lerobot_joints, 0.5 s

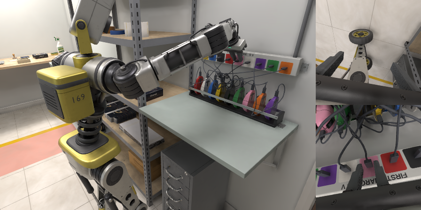R joints 118 37 -118 59 93 -59 35, 684 -344 1192, 63 -12 -77, 20 98 1, 26. L joints 23 41 -108 46 -43 27 -133, 145 336 523, -23 -31 -92, 96 -24 -16, 110. Torso joints 467. Base. Camera -333 -665 1408, 68 59 -43, 64 -77 -3
{"right_j1.pos": 118.1, "right_j2.pos": 36.8, "right_j3.pos": -117.9, "right_j4.pos": 59.0, "right_j5.pos": 93.1, "right_j6.pos": -58.7, "right_j7.pos": 34.7, "right_grip.pos": 23, "left_j1.pos": 23.1, "left_j2.pos": 40.7, "left_j3.pos": -108.4, "left_j4.pos": 46.4, "left_j5.pos": -43.1, "left_j6.pos": 27.2, "left_j7.pos": -132.9, "left_grip.pos": 100, "t1.pos": 466.9, "forward.pos": 0.0, "left.pos": 0.0, "turn_left.pos": 0.0}

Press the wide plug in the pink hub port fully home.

{"right_j1.pos": 127.4, "right_j2.pos": 43.9, "right_j3.pos": -120.9, "right_j4.pos": 74.8, "right_j5.pos": 90.8, "right_j6.pos": -62.3, "right_j7.pos": 41.9, "right_grip.pos": 36, "left_j1.pos": 23.1, "left_j2.pos": 40.6, "left_j3.pos": -108.4, "left_j4.pos": 46.3, "left_j5.pos": -43.1, "left_j6.pos": 27.1, "left_j7.pos": -132.9, "left_grip.pos": 100, "t1.pos": 467.3, "forward.pos": 0.2, "left.pos": 0.0, "turn_left.pos": 0.0}
